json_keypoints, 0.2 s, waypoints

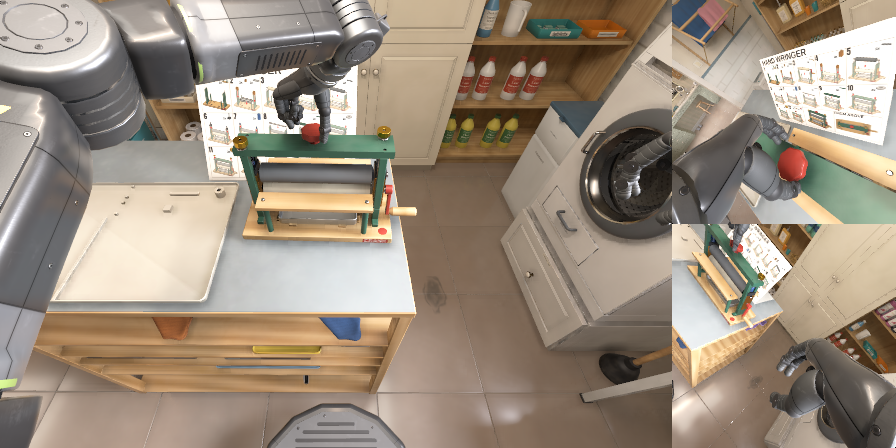R 335 -399 1161, 0 0 -100, 94 34 0, 33, tips 15 23 125, 24 70 126, 6 71 126, -10 40 66, -21 39 60. L 589 50 1104, 0 0 -100, -63 -77 0, 65, tips 12 -6 124, 24 -86 126, 7 -86 126, -10 -40 66, -21 -39 59. Base. Head 0 50. Camera 71 -5 1438, 64 0 -77, 0 -100 0
{"right": {"points": [335.5, -398.9, 1281.2, 310.5, -407.7, 1161.2, 360.1, -389.5, 1161.2], "thumb": [15.1, 22.9, 124.7], "index": [24.1, 70.4, 125.6], "middle": [6.3, 70.8, 125.7], "ring": [-10.1, 40.3, 66.2], "little": [-21.2, 39.0, 59.6]}, "left": {"points": [589.2, 50.0, 1224.1, 562.2, 17.1, 1104.1, 616.1, 83.1, 1104.1], "thumb": [12.2, -6.1, 124.2], "index": [23.6, -86.3, 125.6], "middle": [6.6, -86.2, 125.8], "ring": [-9.6, -39.9, 65.7], "little": [-21.2, -38.5, 59.5]}, "base": [0.0, 0.0, 0.000], "head": [-0.001, 0.873]}

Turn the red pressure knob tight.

{"right": {"points": [335.4, -398.4, 1281.4, 310.3, -407.3, 1161.4, 360.2, -389.1, 1161.4], "thumb": [15.2, 22.9, 124.7], "ring": [-10.2, 40.3, 65.9], "little": [-21.4, 39.4, 59.1]}, "left": {"points": [585.6, 60.9, 1224.4, 563.6, 34.5, 1104.4, 607.2, 87.9, 1104.5], "thumb": [10.4, -16.3, 124.2], "index": [23.7, -86.4, 125.6], "middle": [6.6, -87.0, 125.8], "ring": [-9.6, -39.8, 65.7], "little": [-20.4, -38.6, 58.8]}}
